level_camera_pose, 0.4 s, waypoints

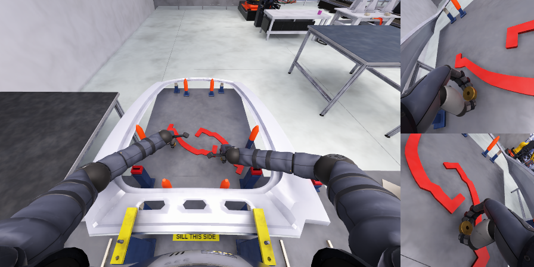R 130 726 425, 0 100 0, 0 0 100, 25, tips 15 25 124, 23 64 125, 5 66 125, -10 43 56, -22 42 51. L -169 726 525, 0 100 0, 16 0 -99, 26, tips 15 -25 124, 24 -67 125, 6 -65 125, -10 -43 56, -22 -42 51. Base. Head 0 50. Camera 773, 0 77 64, 100 0 0
R532681356500600500500500600025t500500500i500500500m500500500r500500500l500500500 L458682381500600500516500401026t500500500i500500500m500500500r500500500l500500500 B500500500 E500500

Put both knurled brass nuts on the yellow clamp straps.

R547651355500600499482501598010t502520494i499490497m500490496l501499501 L446651372500600499492499400010t503479494i498511497m500509497r499500500
